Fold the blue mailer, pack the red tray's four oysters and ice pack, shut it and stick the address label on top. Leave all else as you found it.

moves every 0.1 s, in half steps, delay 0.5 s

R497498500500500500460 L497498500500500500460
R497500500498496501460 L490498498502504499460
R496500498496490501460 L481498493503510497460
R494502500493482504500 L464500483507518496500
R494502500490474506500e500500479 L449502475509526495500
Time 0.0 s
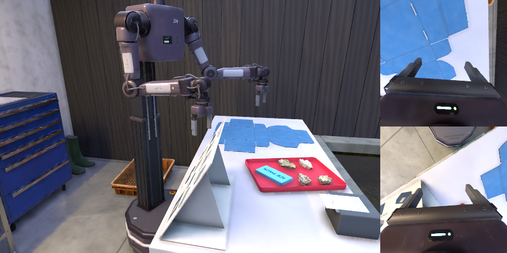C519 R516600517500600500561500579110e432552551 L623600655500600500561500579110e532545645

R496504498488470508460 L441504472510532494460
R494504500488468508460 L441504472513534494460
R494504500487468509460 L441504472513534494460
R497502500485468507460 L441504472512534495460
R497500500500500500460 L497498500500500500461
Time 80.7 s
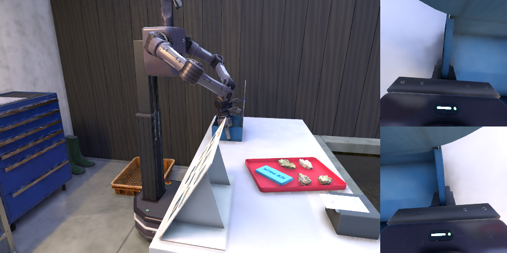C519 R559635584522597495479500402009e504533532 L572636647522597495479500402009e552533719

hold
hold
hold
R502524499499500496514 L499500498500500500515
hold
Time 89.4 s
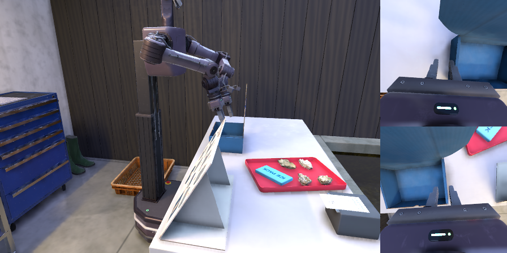C519 R543592544535593496475506403026e457505507 L568610622531593479476486404026e556527714

L521484545505504509500
R496496501500500500500 L508492525504502505500
hold
R498500501
hold
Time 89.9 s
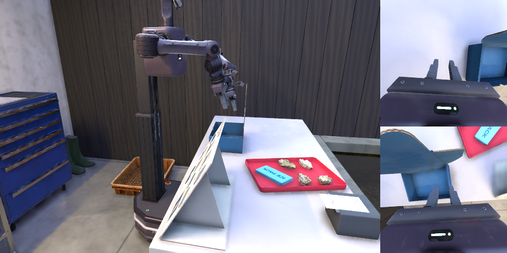C519 R548575542530595508470518406026e460502507 L580606646523594475471482406026e548518734

hold
hold
L497498503 B499499502
B497495507
B494490514
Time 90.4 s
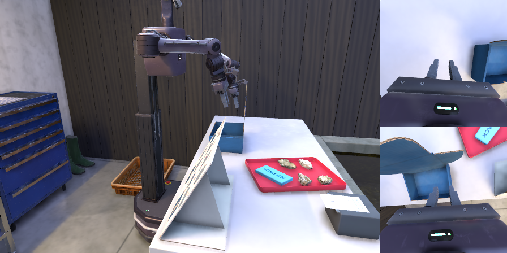C519 R548575542530595508470518406026e460502507 L582605650519595476471482406026e548517735

B490485522
B487480530
B484475538
B482471544
B479466550
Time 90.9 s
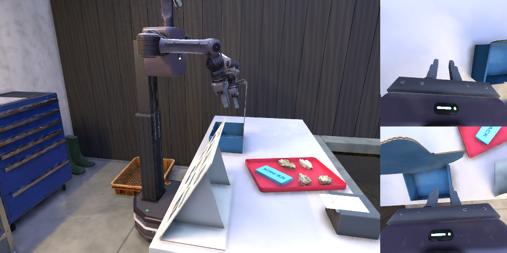C519 R548575543530595509472517406026e461502505 L581605651520595476472482406026e544517736

B477462556
B475458561
B473455566
B472452570
B471450574
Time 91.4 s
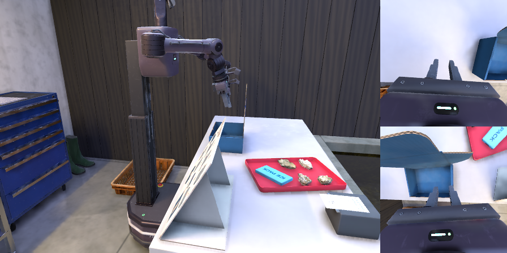C519 R549575546528595513485517403026e469502496 L566605657523595479485482403026e516517736

B469447578
B469446580
B468445581
B468444582
B468443583
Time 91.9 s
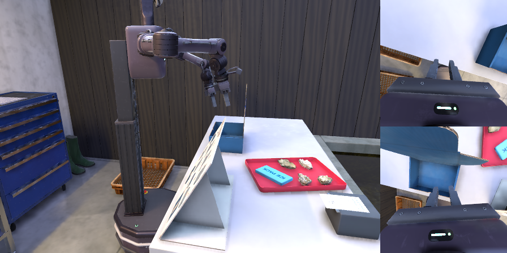C519 R550575551524595519509517402026e485502482 L539605663527595486510482402026e469517727

B468444581
B468446579
B469447578
B471449576
B472451572
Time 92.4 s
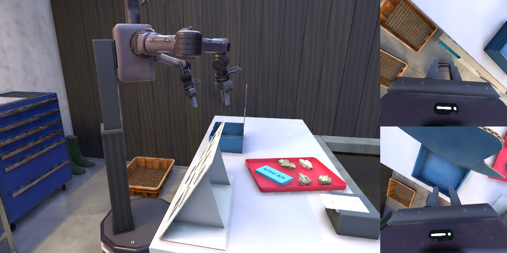C519 R549575558517595526539517410026e509502473 L504605662530595495539482410026e418517700

B473455567
B474458562
B476461558
B479465552
B482470545
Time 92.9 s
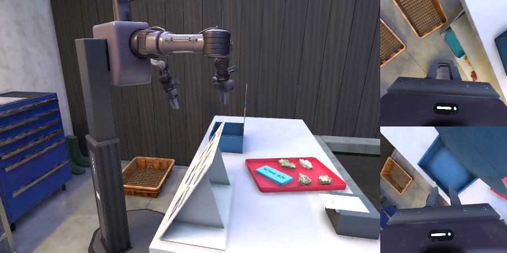C519 R546575564509595530564518425026e533502471 L472605650531595504564482426026e380517662

B484474538
B486479532
B489484525
B493489517
B496494509
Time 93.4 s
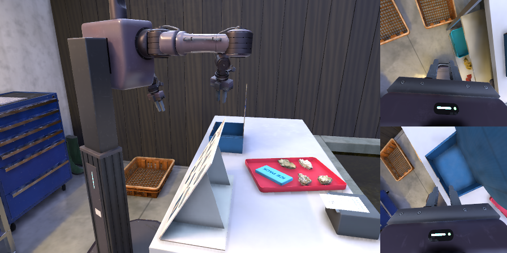C519 R543575568502595531579518441026e550502474 L452605635529595511579483442026e360517628

hold
hold
hold
hold
hold
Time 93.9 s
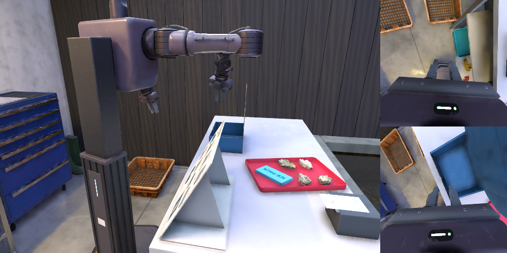C519 R541575569499595531585518450026e556502476 L445605627528595514585483450026e354517614

hold
hold
hold
hold
R499506498e501508504 L499506498e504508502
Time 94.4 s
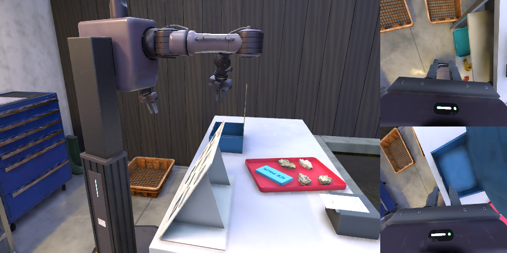C519 R541575570499595531585518450026e556502476 L444605627528595513585482450026e354517614

R497520497e501524504 L499520498e504524502
R497536497e501538504 L499536498e503540500
R499548498e501542504 L499548498e504544502
R500550500e502544506 L499550498e504544502
R499544498e501544504 L499544498e503544500
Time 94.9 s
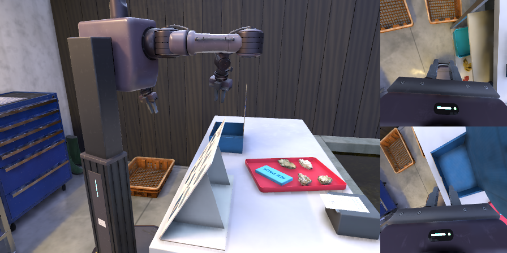C519 R541575570499595531585518450026e556502476 L444605627528595514585483450026e354517614

R497534497e501538504 L499536498e503540500
R497534497e501536504 L499534498e504538502
R499536498e501538504 L497536497e504538502
R499530498e501538504 L499530498e501536502
R499514498e501528504 L499514498e501526502
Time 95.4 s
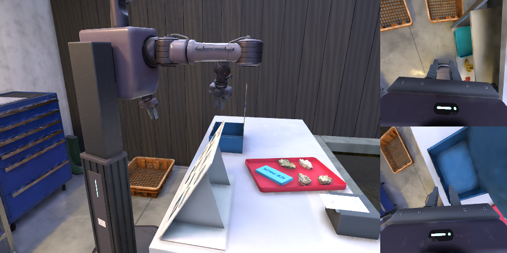C519 R541587570499595531585518450026e556514476 L444617627528595514585483450026e354529614

L499502498
hold
hold
hold
hold
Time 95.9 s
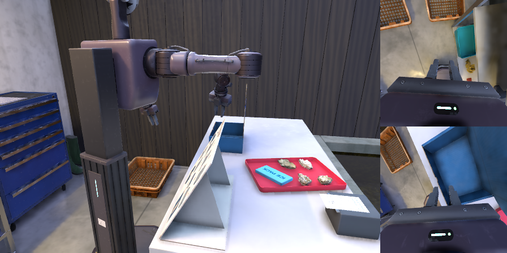C519 R541596569499595531585518450026e556523476 L444626627528595514585482450026e354538614

R499508498e502508506 L499508498e504508502
R499520498e501522504 L499520498e504522502
R497532500e501534504 L499532498e503534500
R497534500e501536504 L499534498e503536500
R499524498e501526504 L497524500e501528502
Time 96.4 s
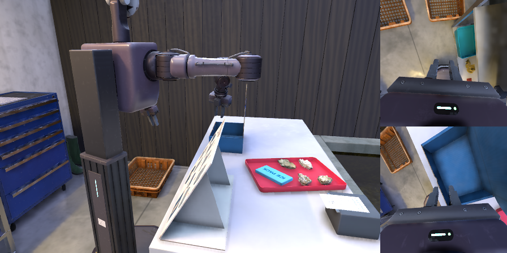C519 R541596569499595531585518450026e556523476 L444626627528595514585483450026e354538614

hold
L499498498
hold
hold
hold
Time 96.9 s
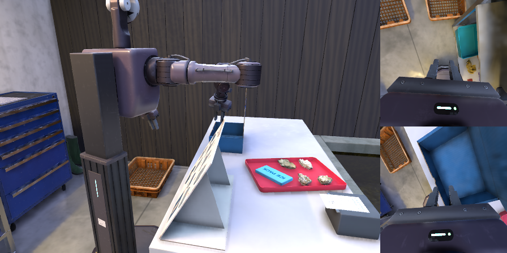C519 R541604569499595531585518450026e556530476 L444634627528595513585483450026e354545614

R496496483500502500540
R490490461500504503540
R486482432500506506540
R485478410501508507540
R483476401501510507540
R485478400499510508527
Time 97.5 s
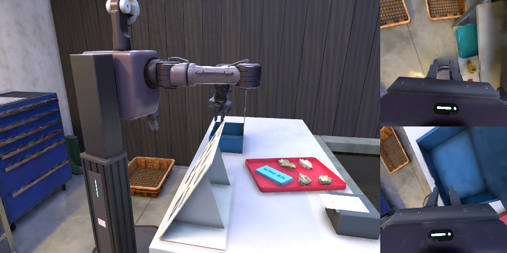C519 R541604569499595531585518450026e556530475 L444634627528595514585483450026e354545614

R494480407500506506500
R506482413501502504500
R519486415
R531490420503498500500
R545494427504494499500e436482447
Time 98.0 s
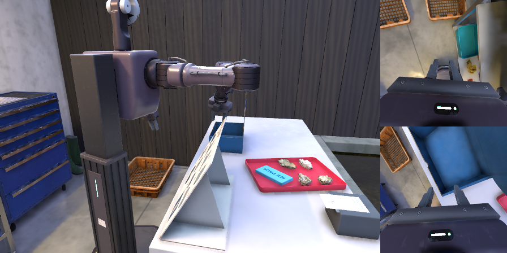C519 R538598548496595532579522443066e546529450 L444634627528595514585483450026e354545614

R560496432506490498500
R571498436506486495500e462470477
R580502439506486495500
R582502442506486492500
R582504442506486492500
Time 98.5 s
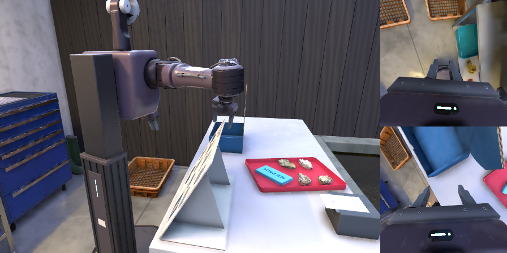C519 R543595525494594534578526444071e526527429 L444634627528595514585483450026e354545614

R581506441506488492500
R581510441503490492500e514496507
R582516442502494490500
R581518443502498490500
R579522442501500492500
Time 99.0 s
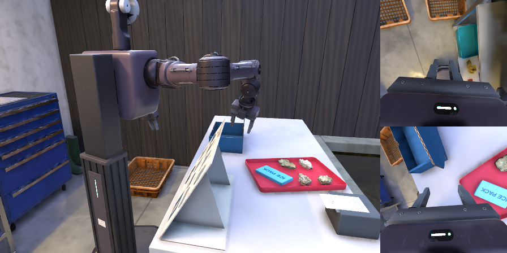C519 R564595508494592538586525455071e519521425 L444634627528595514585483450026e354545614

R579526442499502490500 L497500500
R578530443498504489500e531510523
R578532440496508490500e531516521
R578532440496510490500
R579534442496510490500
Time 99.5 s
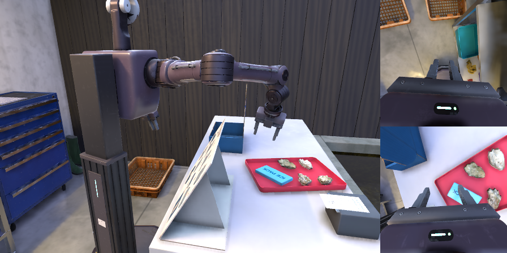C519 R587599492498591541590520462071e524519429 L444634627528595514585483450026e354545614

R578536443496510490500
R578534443496510490500
R576534442495510488500
R573534444496510490500
R558526457498508491500
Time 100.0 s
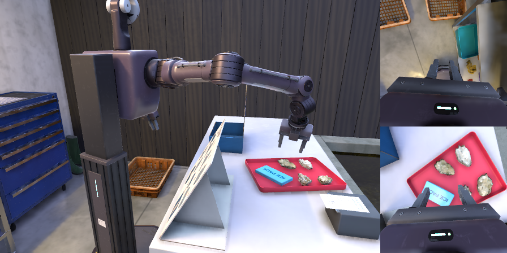C519 R610608475508592539589511456071e534522436 L444634627528595514585483450026e354545614

R537516473498506494500
R515506487
R502498496
hold
hold
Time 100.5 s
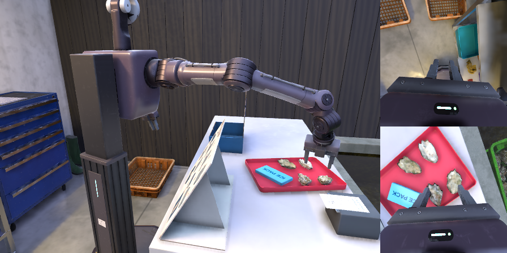C519 R631618460519592536586502449071e545528449 L444634627528595514585483450026e354545614

hold
hold
R496498501
R496498501
hold
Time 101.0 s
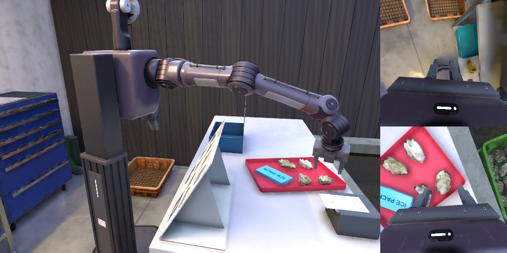C519 R634620458521592534585500447071e546530451 L444634627528595514585483450026e354545614

hold
R498514504500504500496
R499530508500506500500
R503542513502504499500
R507548515500504497500
R509544516
R506536513
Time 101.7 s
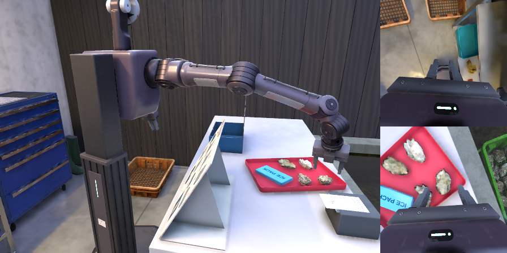C519 R635620458521591534585500447071e546530451 L444634627528595514585483450026e354545614

R502522509500500500500
R500512506
hold
hold
hold
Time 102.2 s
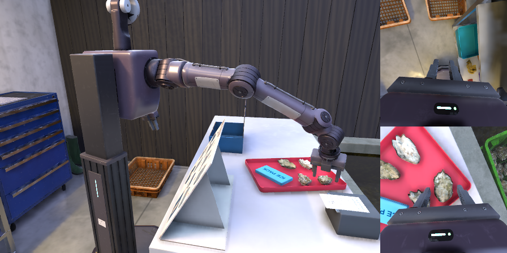C519 R637633462523591534583500444067e549534456 L444634627528595514585483450026e354545614

R498498501500500500460
R497498500500500500460
R497498500500500500460
hold
R497496500500500500460
